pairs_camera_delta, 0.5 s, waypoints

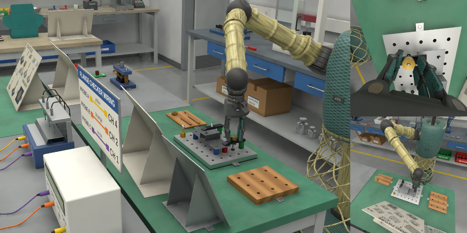R 233 74 1637, 0 93 36, -100 3 -8, 36. Camera 753, 1 -93 -37

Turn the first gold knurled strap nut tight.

position x=+0 y=-1 z=+0 rotation rx=+0.3 ry=-57.5 rz=-22.1
